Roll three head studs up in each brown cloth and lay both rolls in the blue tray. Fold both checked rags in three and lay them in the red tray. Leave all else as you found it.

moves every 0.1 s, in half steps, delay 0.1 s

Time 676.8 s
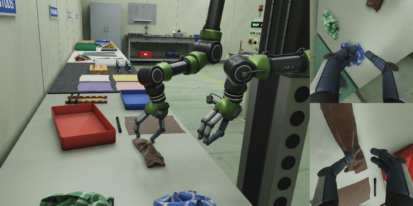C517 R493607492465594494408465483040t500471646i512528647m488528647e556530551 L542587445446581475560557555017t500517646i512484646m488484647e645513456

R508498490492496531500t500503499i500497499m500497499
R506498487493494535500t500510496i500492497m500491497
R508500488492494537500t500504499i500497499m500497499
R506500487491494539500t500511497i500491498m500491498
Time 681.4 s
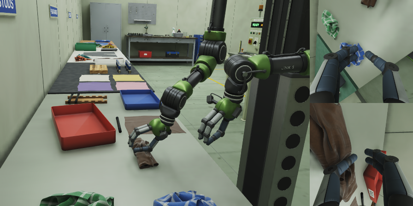C517 R482614483419555478447416485017t500482646i512516647m488516647e563531556 L542587445446581475560558555017t500517646i512484646m488484647e645513456

R476504496
R478504497
R482504498
Rt500497501
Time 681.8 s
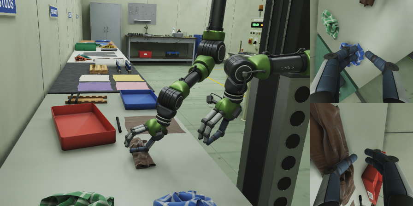C517 R478614482419555478447416485017t500482646i512516647m488516647e560531553 L542587445446581475560557555017t500517646i512484646m488484647e645513456

hold
hold
hold
Rt500498500
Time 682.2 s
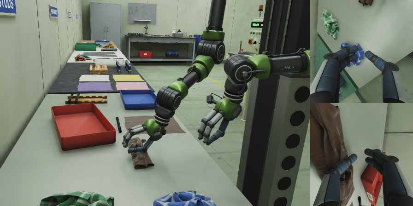C517 R478614482419555478447416485017t500481646i512516647m488516647e560530553 L542587445446581475560557555017t500517646i512484646m488484647e645513456

hold
R499498502500500500500
R499492502
R499486502499500502500
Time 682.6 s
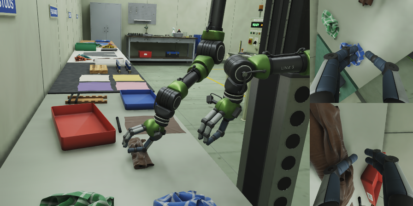C517 R477614482419555478447416485017t500481646i512516647m488516647e560530553 L542587445446581475560557555017t500517646i512484646m488484647e645513456

R499476502t500499500
R501470503501500498500t500502500
R504468506505500485500
R508472509508500477500
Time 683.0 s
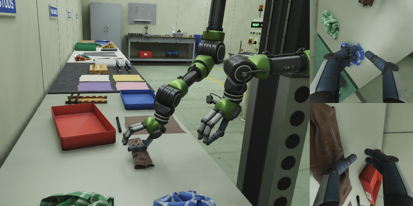C517 R477611482419555478447416485019t500480646i512516647m488516647e561531554 L542587445446581475560557555017t500517646i512484646m488484647e645513456

R506482508504500480500
hold
R501496503
R502498501501500498500
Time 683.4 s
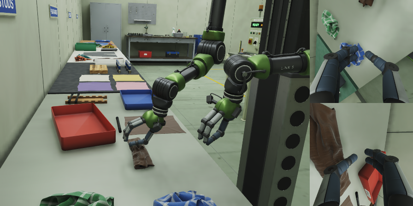C517 R478608483425563479439422483017t500482646i512516647m488516647e561531554 L542587445446581475560557555017t500517646i512484646m488484647e645513456

hold
hold
hold
R510492509504500487500t500494500i500507500m500506500
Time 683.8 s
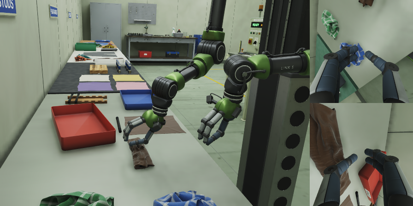C517 R478608483426564479439423483017t500482646i512516647m488516647e561531554 L542587445446581475560557555017t500517646i512484646m488484647e645513456

R518486516506500475500t500486500i500515500m500515500
R522482522510500463500t500479500i500522500m500522500
R525484525511500459500t500478500i500523500m500523500
R522488522511500459500
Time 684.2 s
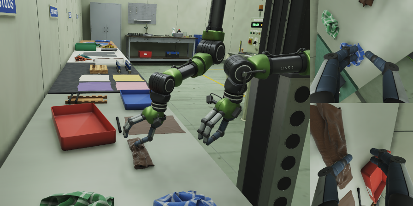C517 R481606486436575482428434480057t500462646i512536647m488536647e560531554 L542587445446581475560557555017t500517646i512484646m488484647e645513456

R519494519511500459500t500492499
R516498514512500458500
R515502513512502458500
R513504511512500458500
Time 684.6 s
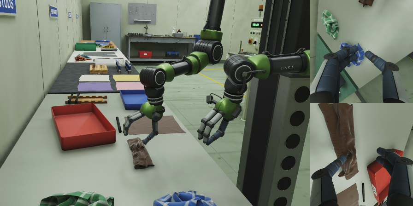C517 R485606489455588488415453476073t500454645i512544647m488544647e555530550 L542587445446581475560557555017t500517646i512484646m488484647e645513456

R511506510512500458500
R511512510512500458500
R510514508511500459500
R509514505509500465500
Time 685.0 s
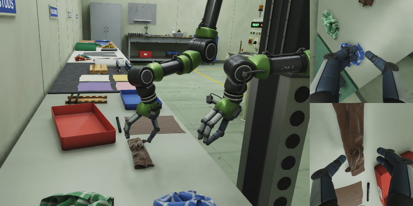C517 R486608490473596493408472474073t500454645i512545647m488544647e549528545 L542587445446581475560557555017t500517646i512484646m488484647e645513456

R507512504508500471500
R505508504
hold
hold
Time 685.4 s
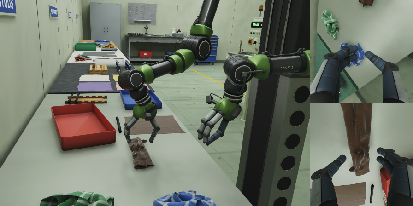C517 R488610490487599496404487473073t500454645i512545647m488544647e542526540 L542587445446581475560557555017t500517646i512484646m488484647e645513456

hold
hold
R500508500501502496500
R497518501503502492500
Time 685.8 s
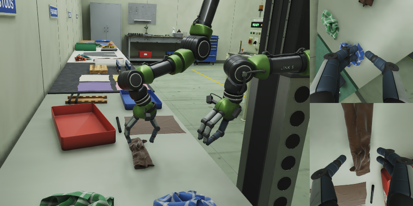C517 R488610491488599497404488473073t500454645i512545647m488544647e541525540 L542587445446581475560557555017t500517646i512484646m488484647e645513456

R496530501504504489500
R496538501503506484500
R497538501503506484500
R497536501502504488500
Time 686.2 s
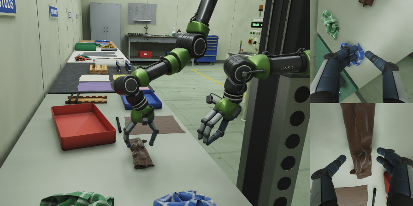C517 R487615490496600499403495476073t500454645i512545647m488544647e534522535 L542587445446581475560557555017t500517646i512484646m488484647e645513456

R501530503503502492500
R501526503
R503518503501500496500
R502512501
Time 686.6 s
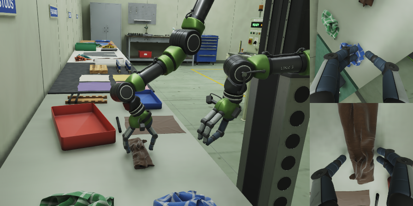C517 R487620491499600500403499477073t500454645i512545647m488544647e529519531 L542587445446581475560557555017t500517646i512484646m488484647e645513456

hold
hold
hold
hold
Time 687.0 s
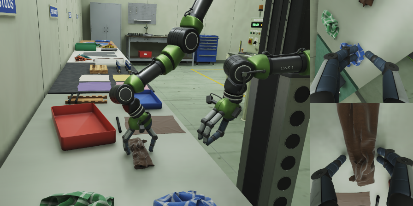C517 R487621490500600500403500477073t500454645i512545647m488544647e527517530 L542587445446581475560557555017t500517646i512484646m488484647e645513456

hold
R501500503
R501502503
hold
R502502501
hold
hold
Ri500501500m500501500
hold
Ri500502500
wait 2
Rt500505500i500495500m500495500
R499500502
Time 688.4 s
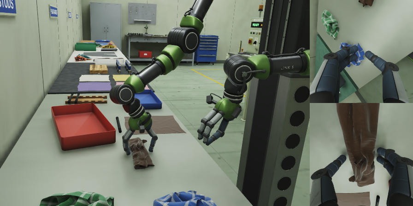C517 R487621490500600500403500477073t500454645i512545647m488545647e527517530 L542587445446581475560557555017t500517646i512484646m488484647e645513456

Rt500505500
R499500502t500505500i500495500m500495500
R499500502t500505500i500495500m500495500
Rt500505500i500495500m500495500
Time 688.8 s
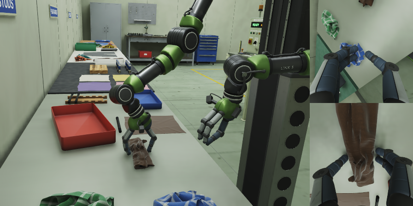C517 R487621490500600500403500477064t500460645i512541647m488541647e527517530 L542587445446581475560557555017t500517646i512484646m488484647e645513456

R499500502t500505500i500495500m500495500
R497500501t500505500i500495500m500495500
Rt500505500i500495500m500495500
Rt500505500i500495500m500495500
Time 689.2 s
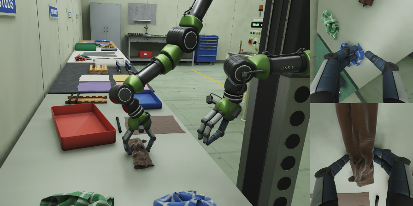C517 R486621490500600500403500477055t500464645i512536647m488536647e526517530 L542587445446581475560557555017t500517646i512484646m488484647e645513456

R497500501t500505500i500495500m500495500
Rt500505500i500495500m500495500
Rt500505500i500495500m500495500
Rt500505500i500495500m500495500
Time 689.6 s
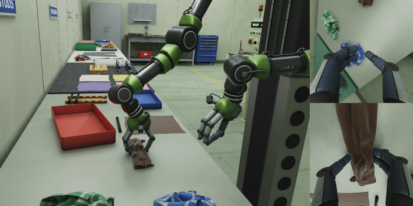C517 R486621490500600500403500477047t500468646i512531647m488532647e525516529 L542587445446581475560557555017t500517646i512484646m488484647e645513456

Rt500506500i500495500m500495500
Ri500495500m500495500
Rt500501500i500495500m500494500
Ri500494499
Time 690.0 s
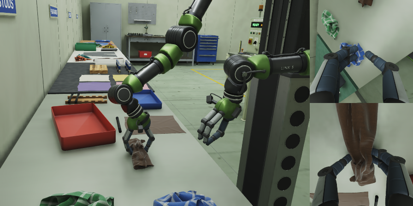C517 R486621490500600500403500477043t500469646i512528647m488530647e525516529 L542587445446581475560557555017t500517646i512484646m488484647e645513456

Rt500502499m500494499
Rt500502499i500494499m500493499
Rt500502499
R504500501t500501500i500494500
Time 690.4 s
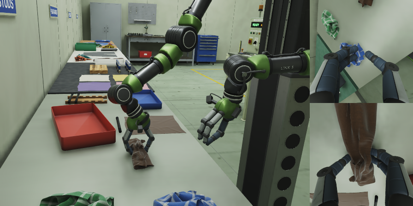C517 R485621490500600500403500477043t500467646i512525647m488527647e525516529 L542587445446581475560557555017t500517646i512484646m488484647e645513456

hold
Rt500501500i500494500m500494500
Ri500493499
Ri500493499m500493499
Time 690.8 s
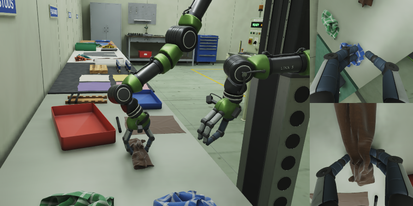C517 R485621490500600500403500477042t500465646i512524647m488526647e525516529 L542587445446581475560557555017t500517646i512484646m488484647e645513456

Rt500501499i500492499m500493499
Ri500497499m500493499
Rt500501499i500498499m500493499
Rt500501500m500493499
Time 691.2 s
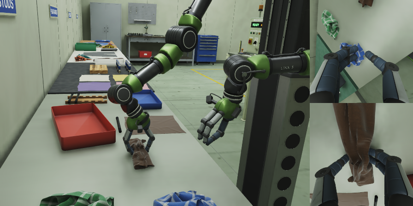C517 R485621490500600500403500477042t500463646i512522647m488523647e525516529 L542587445446581475560557555017t500517646i512484646m488484647e645513456

hold
R503502503t500501500m500493499
Rt500501500m500493499
hold
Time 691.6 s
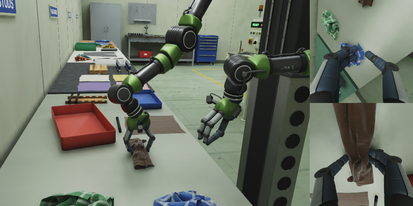C517 R485621490500600500403500477043t500462646i512521647m488522647e525516529 L542587445446581475560557555017t500517646i512484646m488484647e645513456

Rt500501500m500493499
Rt500501500m500493499
hold
Rt500500499m500496499
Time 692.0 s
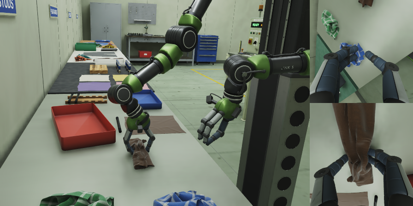C517 R485621490500600500403500476043t500461646i512521647m488521648e525516529 L542587445446581475560557555017t500517646i512484646m488484647e645513456

Rt500509498i500494498m500491497
Rt500518496i500487496m500485495
Rt500525494i500483494m500480492
hold
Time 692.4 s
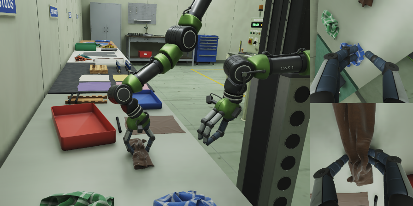C517 R485621490500600500403500476042t500461645i512520646m488521647e525516529 L542587445446581475560557555017t500517646i512484646m488484647e645513456

hold
hold
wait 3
R504498501
R503496503
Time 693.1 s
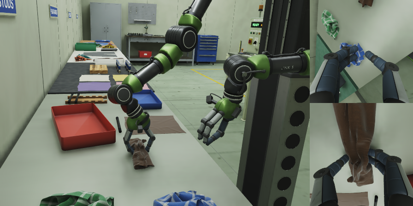C517 R485621490500600500403500477041t500462645i512520646m488521647e525516529 L542587445446581475560557555017t500517646i512484646m488484647e645513456

hold
R503494503
R503496503t500521495
Rt500516497i500488496m500484495
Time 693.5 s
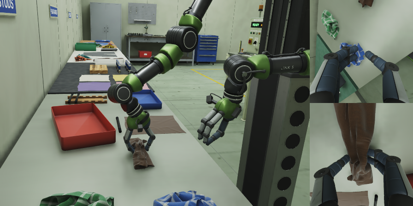C517 R486620490500600500403500477036t500465644i512518646m488519646e525516529 L542587445446581475560557555017t500517646i512484646m488484647e645513456

R501496503t500511499i500492498m500488497
Rt500506500i500495499m500492498
R502498501t500503501i500497500m500494499
hold
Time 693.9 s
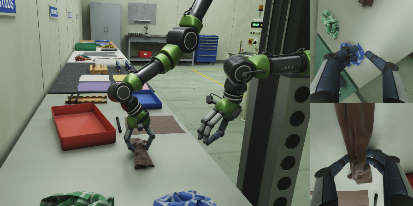C517 R486619490500600500403500477034t500466645i512517646m488518646e526517530 L542587445446581475560557555017t500517646i512484646m488484647e645513456

Rt500504500
Rm500493498
Rt500505499
hold
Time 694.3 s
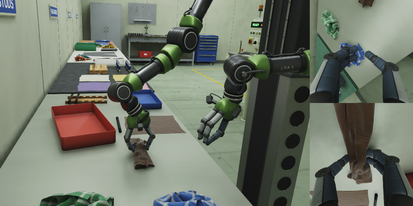C517 R486619490500600500403500477035t500465645i512516646m488517647e526517530 L542587445446581475560557555017t500517646i512484646m488484647e645513456

hold
hold
Rt500504500i500499500m500495499
Rt500502500i500507500m500504500
Rt500499501i500516501m500514500
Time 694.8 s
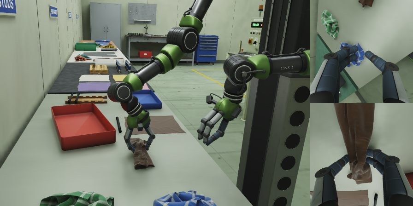C517 R486619490500600500403500477035t500465645i512517646m488518647e526517530 L542587445446581475560557555017t500517646i512484646m488484647e645513456

R501500503t500498500i500518500m500517499
Rt500498500i500513500
hold
Rm500503500
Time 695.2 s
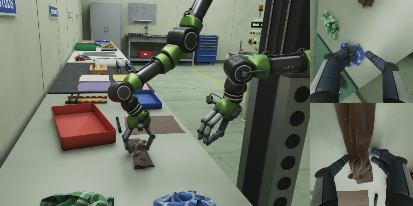C517 R486619490500600500403500477052t500464645i512533647m488533647e526517530 L542587445446581475560557555017t500517646i512484646m488484647e645513456

hold
hold
hold
hold
hold
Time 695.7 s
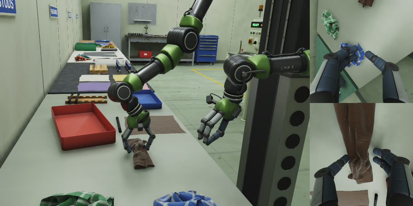C517 R486619490500600500403500477055t500463645i512536647m488535646e526517530 L542587445446581475560557555017t500517646i512484646m488484647e645513456

hold
hold
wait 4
R503486499498500506500 L496498501501494498500
R504470495496500511500 L487500500502488494500
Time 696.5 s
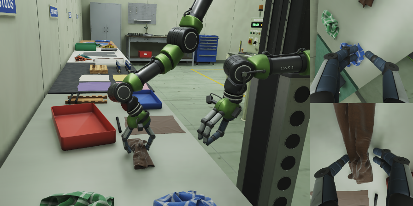C517 R486619490500600500403500477055t500463645i512536647m488535646e526517530 L542587445446581475560557555017t500517646i512484646m488484647e645513456

R509446499494502519500 L479500501503478491500
R513430504494504523500 L472502503502472486500
R516436516497510522500 L467502504505468485500
R513454523501516517500 L466502506505468485500
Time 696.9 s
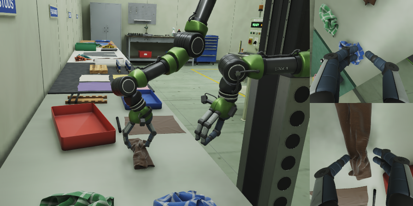C517 R486613490492600498403492477055t500463645i512536647m488535646e536523536 L539588445452583471557554561017t500517646i512484646m488484647e641516454

R510474520503516511500 L475502504
L486500504502486494500
hold
hold
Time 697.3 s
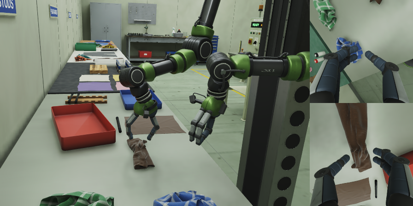C517 R487607492484599499402484485055t500463645i512536647m488535646e544527542 L535588445462586467552549570017t500517646i512484646m488484647e633520452

L502498501500500500500
hold
hold
R500496513501512503500t500504500i500496500m500496500 L486500504503492499500t500504500i500496500m500496500
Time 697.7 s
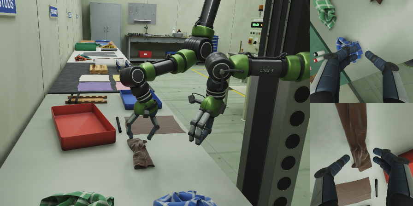C517 R488607493484599500402484485055t500463645i512536647m488535646e544527543 L535588445463587467551549571017t500517646i512484646m488484647e632520452

R499492523501524504500t500512500i500488500m500488500 L471502505506484496500
R498490533503536505500t500512500i500488500m500488500 L458504507508476494500
R497488535503542505500i500492500m500492500 L452506505509472492500i500498500
R495488534501548503500t500506499i500495499m500495499 L452508505511470493500
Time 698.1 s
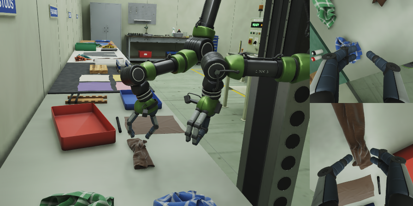C517 R487606495482598502402483494037t500472645i512527647m488527647e546528544 L531589446466588467547547575023t500521646i512481646m488480647e628523452

R495488534499550502500t500503500i500497500m500497500 L452512505513468492500
R496488532498552499500t500505499i500495499m500496499 L456514505516468490500
R496490530497552497500t500513496i500489497m500490497 L456516505518466491500
R497492528496550494500t500502500i500498500m500499500 L459518503520468490500
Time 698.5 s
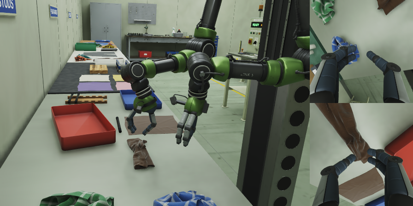C517 R486604500482598507404481520026t500478645i512522646m488522646e548529548 L524590447476591468536540585025t500521646i512480646m488480647e617527453

R496494526494550494500t500506498i500495499m500495499 L461518504522468490500
R496494526492546493500t500494503i500504502m500504502 L461520502523468489500
R496496524492544491500i500504501 L463520503525470487500
R497498522490538491500t500494502 L465520503525470487500
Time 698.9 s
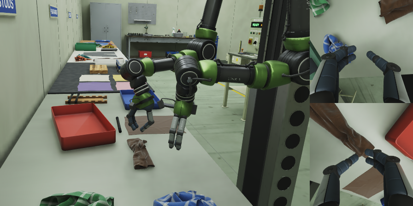C517 R485604504488599508412485545015t500484644i512516645m488517645e550529551 L518594447486596475522528593025t500521646i512480646m488480647e607529454

R498500520489534490500 L467520504527472488500
R495502522486530491500 L468520502527474490500
R495504522486530491500 L468518502528478490500
R494506525484530491500 L470518503528480492500
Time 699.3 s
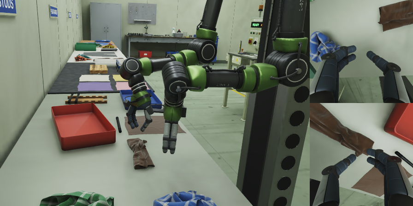C517 R485604508494600504422493562025t500478646i512520646m488520647e551529553 L512597448496599487508513599025t500521646i512480646m488480647e598530454

R493506527484532491500 L472518503527482494500
R492508531482534490500 L473520504529484495500
R493508534481534487500 L474520502528486497500
R493508535481536487500 L474520502530486499500
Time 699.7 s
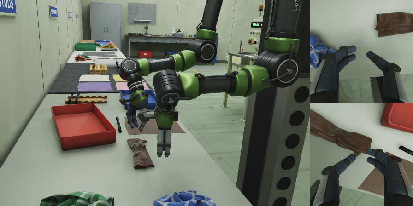C517 R483605511500600496434503575025t500478646i512521646m488520647e551530555 L508600449501600502498498600025t500521646i512480646m488480647e590531452

R490508537479538487500 L476522503532486500500
R489510541479538487500 L476522503533484502500
R488510542479540487500 L478524503534484505500
R487510544477540486500 L479522501534484507500
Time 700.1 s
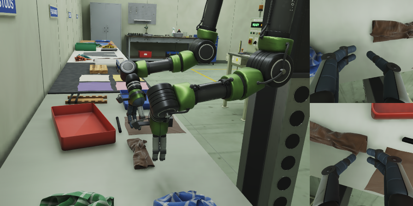C517 R482606517505599485450516585025t500478646i512521646m488520647e552530557 L504604449500598519491481598025t500521646i512480646m488480647e584531450

R489510545477542486500 L481522500534484507500
R491510539478536489500 L484518499529484508500
R494508532484530491500 L488516498523486508500
R496506520
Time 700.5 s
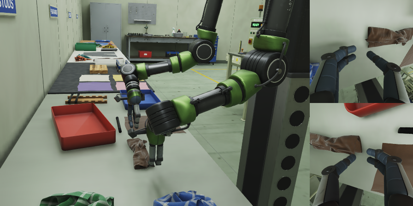C517 R480608523508595471471530591025t500478646i512521646m488520647e552530559 L500607450495593536483464592025t500521646i512480646m488480647e579530447

R498502512494510498500 L498504499507494504500
hold
L502500501
L502500501500500500500
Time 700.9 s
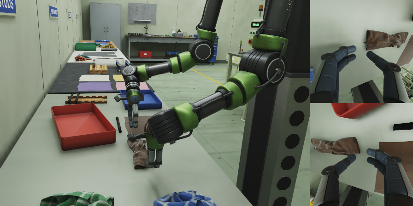C517 R479609526507594466480535592025t500478646i512521646m488520647e552530560 L499608450491591541481458589025t500521646i512480646m488480647e578530446

hold
R503498499502498501500t500496500i500504500m500504500
R504496493506494502500t500487500i500513500m500513500 L504496499
R507494485509486503500t500480500i500520500m500520500 L506494500498502499500
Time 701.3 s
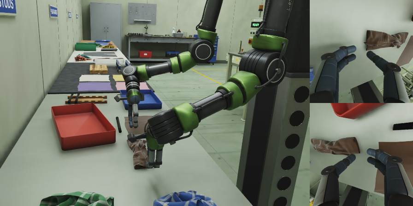C517 R479609525507594467479534592034t500474646i512525647m488525647e552530560 L499609450491591541481458589025t500521646i512480646m488480647e578530446

R510492476515476507500t500483500i500517500m500517500 L511492497
R512488470520466511500 L514490496496502499500
R511486466522460511500 L515488494496502501500
R510486463523458514500 L515486492494502500500
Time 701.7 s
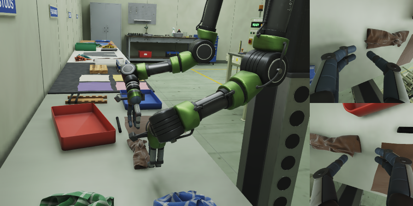C517 R481607522507597477464524590066t500457646i512541647m488541647e552530558 L500607449492591540481459589025t500521646i512480646m488480647e580530447

R509486465523460514500 L517486493494502500500
R509486465521460513500 L517486493494502498500
R511486468521462513500 L518486496494502498500
R510486470519462513500 L516484495
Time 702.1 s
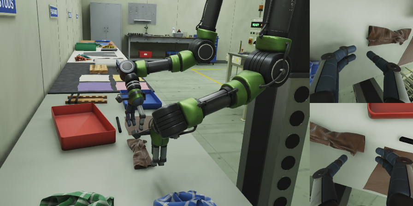C517 R482606517505599488446512583067t500457646i512541647m488541647e551530557 L502606448492592537482462591025t500521646i512480646m488480647e582530448

R509488472519464513500 L518484496494502500500
R509490472517464512500 L517484493
R509492473516466509500 L518486496494502500500
R511492474516466509500 L516484495494500498500
